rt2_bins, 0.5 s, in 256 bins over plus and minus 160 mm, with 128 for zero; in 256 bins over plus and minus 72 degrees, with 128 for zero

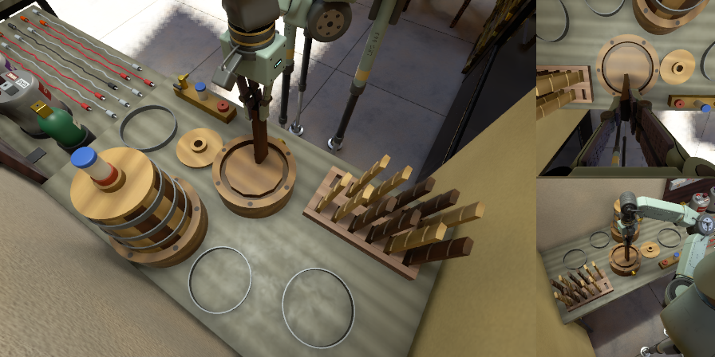R 611 -12 269, 0 2 -100, -17 -99 -2, 11. Base. Camera 914 148 652, -41 -19 -89, -41 91 -1

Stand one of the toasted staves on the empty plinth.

0 139 69 128 130 128 128 255 128 128 128
